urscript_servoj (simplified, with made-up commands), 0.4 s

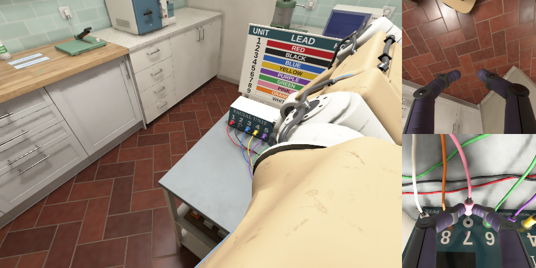R joints 38 101 -101 106 -27 -32 91, 91 -684 50, 0 -45 -89, 100 0 0, 7, tips 0 -12 146, 0 11 146. L joints 114 45 -105 129 -84 10 113, 326 293 248, 8 5 -100, -51 86 0, 25, tips 0 21 146, 0 -20 147. Torso joints 595. Base. Head -55 44. Camera 62 -69 648, 41 -59 -70, -82 -57 0
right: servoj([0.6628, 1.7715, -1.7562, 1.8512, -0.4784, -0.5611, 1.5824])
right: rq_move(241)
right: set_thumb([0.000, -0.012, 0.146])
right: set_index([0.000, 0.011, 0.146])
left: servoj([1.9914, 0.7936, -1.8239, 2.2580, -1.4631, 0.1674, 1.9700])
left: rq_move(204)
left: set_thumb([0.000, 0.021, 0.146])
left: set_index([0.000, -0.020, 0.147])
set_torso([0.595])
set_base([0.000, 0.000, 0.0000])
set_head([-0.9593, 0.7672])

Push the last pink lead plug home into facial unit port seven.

right: servoj([0.6605, 1.7688, -1.7578, 1.8390, -0.4701, -0.5535, 1.5733])
right: rq_move(255)
right: set_thumb([0.000, -0.001, 0.141])
right: set_index([0.000, -0.007, 0.138])
set_base([0.000, 0.000, 0.0003])
set_head([-0.9578, 0.7672])
